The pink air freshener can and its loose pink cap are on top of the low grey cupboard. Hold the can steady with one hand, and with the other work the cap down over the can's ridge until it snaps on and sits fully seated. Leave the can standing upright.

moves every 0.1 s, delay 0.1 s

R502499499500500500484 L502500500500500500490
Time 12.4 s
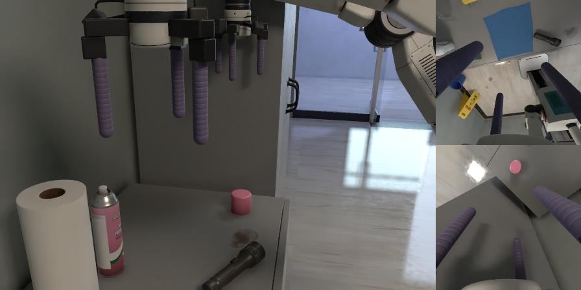C520 R509543511500600500478500402116e603507498 L478535365500600500522500598116e571505355

R503503498502497500500 L501502502501499501500
R505510495504492500500 L499507506502498502500
R507514493506487500500 L498512510504497504500
R507515494508485499500 L496516514507495506500
R507515494509484499500 L495517515508494507500
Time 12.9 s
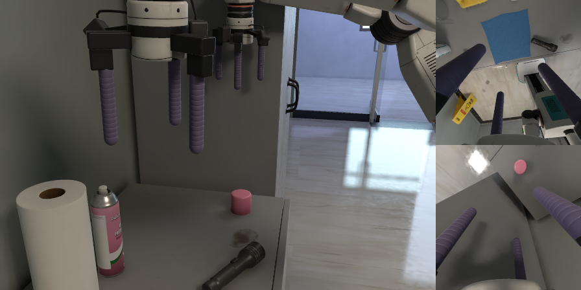C520 R510548509500600507492507401105e606505498 L477539369496600505518496598106e574503355

R506515493508484499500 L494517515508494507500
R506515493508484499500 L494518516508494507500
R506515493508483500500 L494518516507494507500
R506515493508483500500 L495517516507494507500
R506515493509484499500 L495516516508494508500
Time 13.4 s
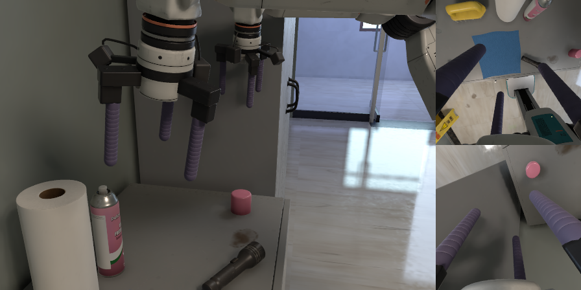C520 R513557505497597523524523406100e613502498 L473550378482597518508483598106e582499356

R506514493509484499500 L494517515508494508500
R506514493508484499500 L494517514508494507500
R506515493508484499500 L494517515508494507500
R505515493508484499500 L494517516508494507500
R505514493508484500500 L494517516508494507500
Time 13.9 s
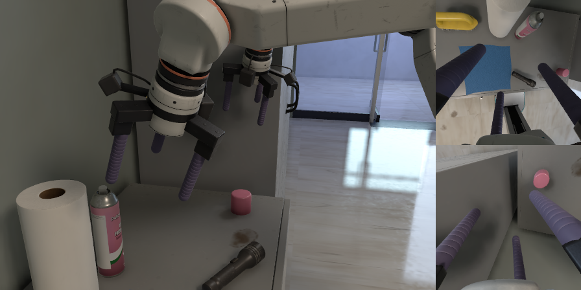C520 R516566501488592538555538426100e620500499 L469561387465589530499468595106e590496357

R505515492508484500500 L495516515508493507500
R505515492508484499500 L495516515508493507500
R505514492508484499500 L494516515508494507500
R505514492508484499500 L494517514508494507500e499501502
R505515492508483499500e503502508 L494517514508494507500e497501500
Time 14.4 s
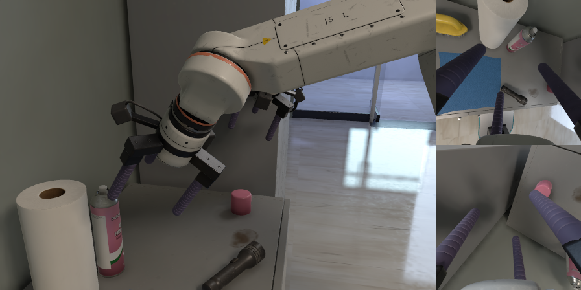C520 R518575497476585547575547453100e624499500 L465571396450578537492453588106e592495358

R505515492508483499500e499508518 L494516515507494507500
R505515492508484500500e496512524 L495516515507494507500
R504515492508484500500e494514525 L495517514508494508500
R504515492509484499500e493515524 L494517513508494508500
R505515491509484499500e494512518 L494517512508494507500
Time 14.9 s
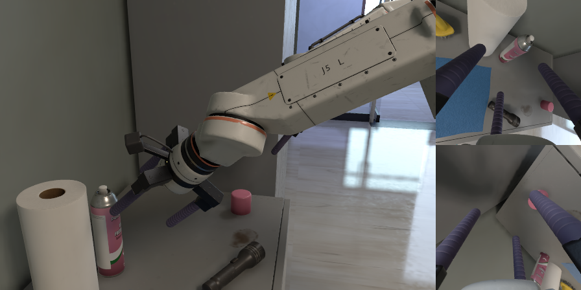C520 R520583493462578550585551484100e624503510 L462580403437566541490441580106e589496354

R504515491508484499500e497508512 L494517512508494507500
R504515491508484499500e495510514 L494517511508494507500
R504515491508484499500e495509512 L495518511508494507500e462529454
R503516492508484499500 L495517510508494507500e462533460
R503516492508483500500 L494515509508494507500e464535468
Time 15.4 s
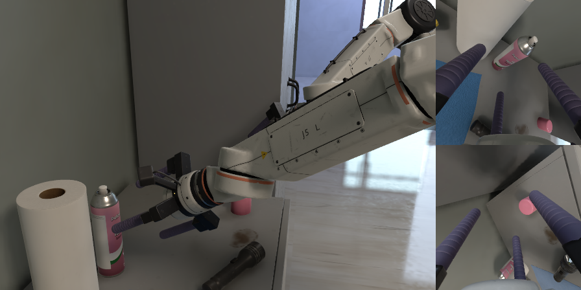C520 R522592488448571548585549519100e622509518 L458591410425551541490429569106e574505333

R502515492508483500500 L495514507507494506500e468533477
R502516493509484499500 L497513505506495505500e474528486
R501518493508484499500 L497512504504497504500
R499519493508484499500 L497511503503498503500
R497517497506488500500 L499509502502499502500
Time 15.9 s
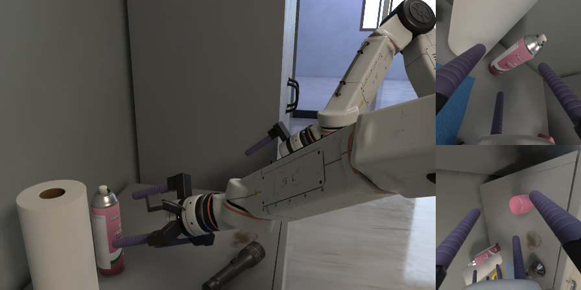C520 R522602484435565540574542553100e622510519 L455599414417540539491421560106e559520322

R495515500503494500500 L500507501
R496509501 L500503500501500501500
hold
R501499500
hold
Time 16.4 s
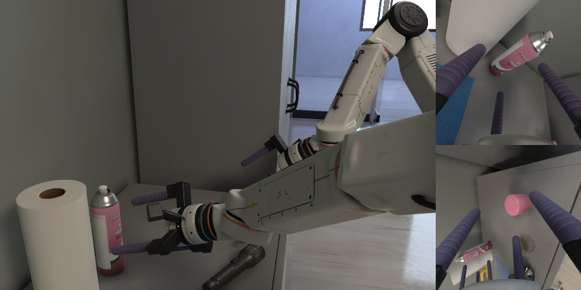C520 R520608484432563537569539561100e618512520 L455602414416537539492420559106e556524321

L501499500
hold
hold
R501498500
hold
hold
